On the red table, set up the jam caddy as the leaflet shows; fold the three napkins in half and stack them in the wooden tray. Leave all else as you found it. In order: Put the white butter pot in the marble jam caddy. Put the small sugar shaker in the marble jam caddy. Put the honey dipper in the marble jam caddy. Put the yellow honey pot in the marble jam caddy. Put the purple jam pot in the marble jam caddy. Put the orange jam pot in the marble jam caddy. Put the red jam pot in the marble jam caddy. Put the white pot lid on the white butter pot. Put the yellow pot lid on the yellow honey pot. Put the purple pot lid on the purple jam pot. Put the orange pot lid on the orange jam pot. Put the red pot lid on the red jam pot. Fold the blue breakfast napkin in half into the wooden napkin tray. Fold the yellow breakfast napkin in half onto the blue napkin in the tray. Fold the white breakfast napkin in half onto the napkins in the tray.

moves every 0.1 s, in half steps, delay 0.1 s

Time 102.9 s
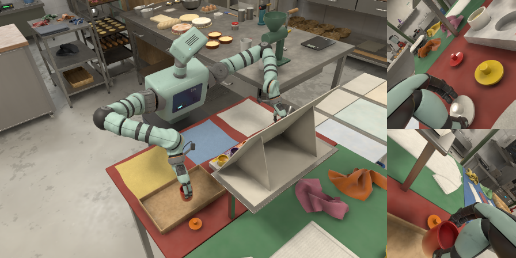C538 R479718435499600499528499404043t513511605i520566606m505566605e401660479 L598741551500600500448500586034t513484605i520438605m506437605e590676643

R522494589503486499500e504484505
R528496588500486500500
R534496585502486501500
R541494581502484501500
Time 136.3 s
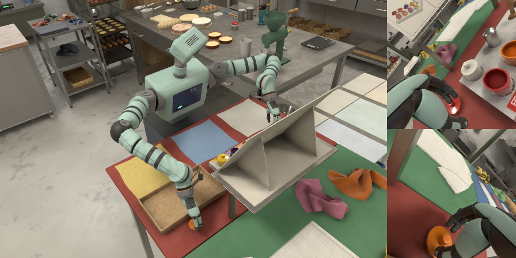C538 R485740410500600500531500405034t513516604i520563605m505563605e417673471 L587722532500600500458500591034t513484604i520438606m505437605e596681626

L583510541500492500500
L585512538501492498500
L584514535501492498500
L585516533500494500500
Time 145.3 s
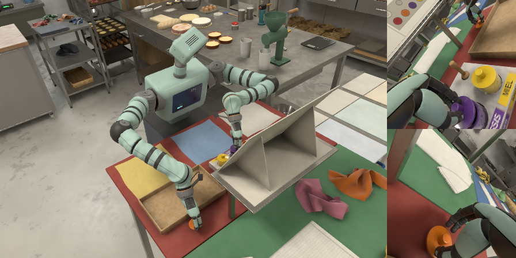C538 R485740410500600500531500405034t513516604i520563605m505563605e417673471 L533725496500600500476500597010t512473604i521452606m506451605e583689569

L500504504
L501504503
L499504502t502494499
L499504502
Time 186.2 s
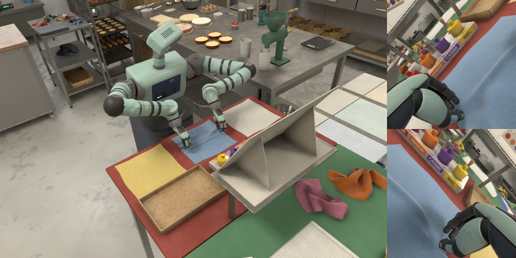C538 R474740519500600500555500416009t512528604i518551606m503551605e406662502 L519741548500600500446500584010t513472605i518449605m503450605e564692616

R494498503493500496500i500502500 L491496511495498497500i500498500m500497500
R495496504t500492500i500507500m500508500 L493496508497500498500t500508500i500493500m500492500
Rt500488500i500512500m500512500 Lt500512500i500488500m500488500
Rt501484500i500516500m500515500 Lt500516500i500484500m500484500
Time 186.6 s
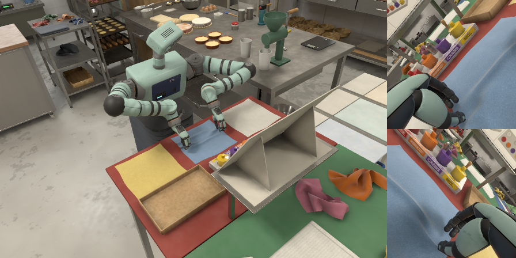C538 R474740519502600497555496416024t512521604i518558606m503559605e406662502 L518740549502600497445503583025t513479605i518442605m503442605e564693616

Rt501482500i500518500m500516500 L499498502t500518500i500482500m500483500
Rt500482500i500518500m500518500 Lt500518500i500482500m500482500
Rt500484500i500518499m500518499 Lt500518499i500482499m500482500
Rt500485498m500516499 Lt500515498m500485500
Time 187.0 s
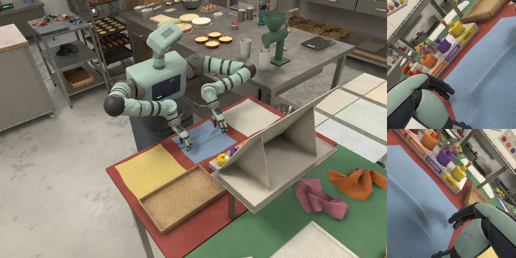C538 R474740519502600497555496416068t513499605i518581606m503580606e406662502 L518741549502600497445503583070t513501605i518419606m503419605e564693616

Ri500508498 Li500493499
Rt500494499 Li500496499
Rm500501500
hold
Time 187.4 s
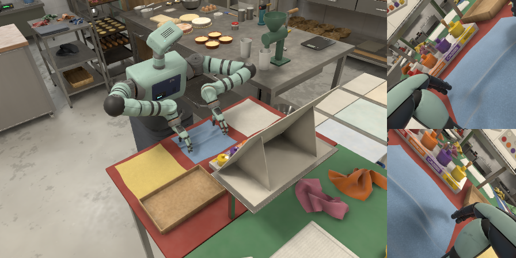C538 R474740519502600497555496416080t513489603i518589604m503590605e406662502 L518741549502600497445503583081t513510603i518411604m503411605e564693616

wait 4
R499500502
R499504502 L499504502
R497510501 L499510502
R497512501 L497510501
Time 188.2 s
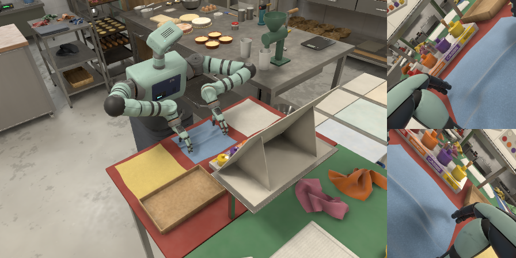C538 R473741519502600497555497416080t513489603i518589604m503590605e407663502 L518742549502600497445503583081t512510603i518411604m503411605e564694616

R499510502 L497510501
hold
hold
hold
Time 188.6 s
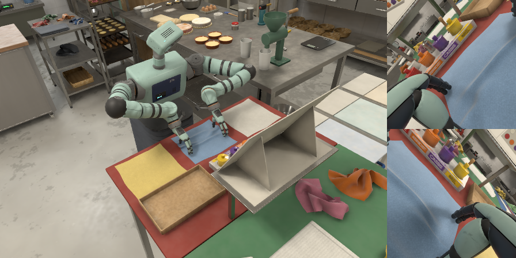C538 R473744519502600497555496416080t513489603i518589604m503590605e407664501 L518744549502600497445503583081t512510603i518411604m503411605e564695616

hold
R499498502 L499500502
R499500502
R499502502 L499500502
L499500502
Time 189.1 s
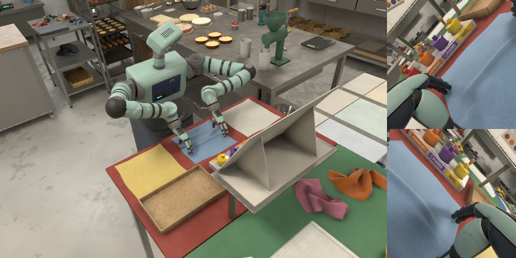C538 R473744519502600497555496416080t513489603i518589604m503590605e408665501 L518744549502600497445503583081t512510603i518411604m503411605e564695616

R497500501 L497500501
L496500502
R499500502 L498500503
L499502502
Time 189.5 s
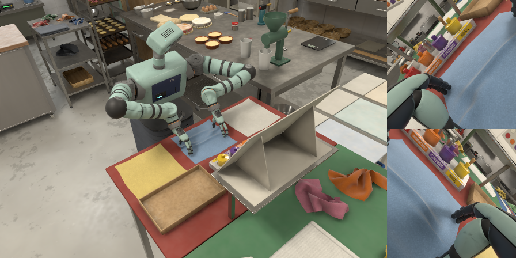C538 R473745519502600497555496416080t513489603i518589604m503590605e408665501 L518745549502600497445503583081t512510603i518411604m503411605e564695616

R499502502
hold
L499502502498500499500t501501500
R498502499
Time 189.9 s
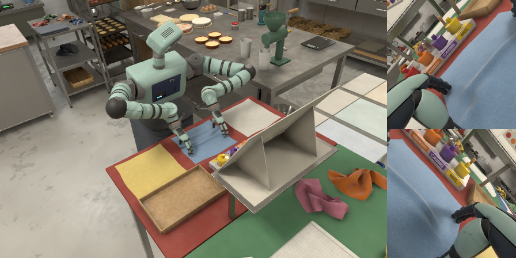C538 R473745519502600498555497416080t512489603i518589604m503590605e408665501 L518745549501600497445503583081t512511603i518411604m503411605e564696616

Rt501501500 L498504503
R499502502
hold
Lt501501499
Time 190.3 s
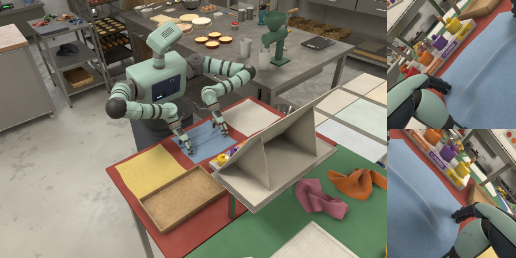C538 R473745519502600498555497416080t512489603i518589604m503590605e408665501 L518745549501600498445503583081t512510603i518411604m503411605e564696616

hold
Rt501502501
Rm500500501
hold
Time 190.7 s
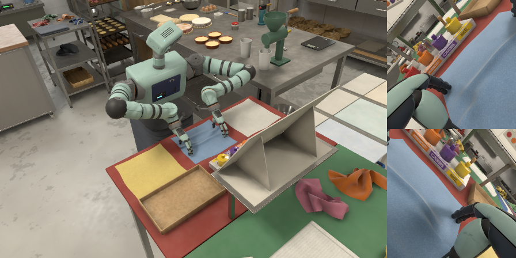C538 R473745519501600498555497416080t512489603i518589604m503590605e408665501 L518745549501600497445503583081t513511602i518411604m503410605e564696616

Rt501502500 Lt502499500
R498502499500500500500t501502500 L499502502502500501500t502498500
R498502499502500501500t501503500 Lt502497501
R500502500 L498504499t502496501
Rt501505501i500498501m500496500 Lt501493503i500502501m500504501
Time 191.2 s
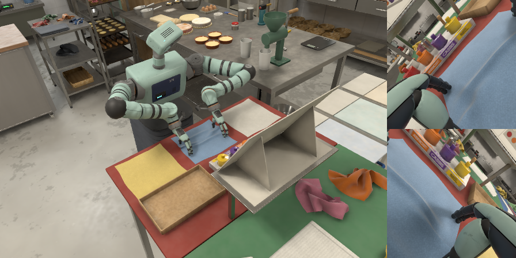C538 R473745519501600498555498416080t513491603i518589604m503590605e407665501 L518745549501600498445502584081t513509602i518411604m503409605e563696616

Rt501506502 Lt501491503m501504501
Rt501506502 Lm501505501
Rt501506501m501495500 Lt501493501
Rt501505500 L499504502m501505501
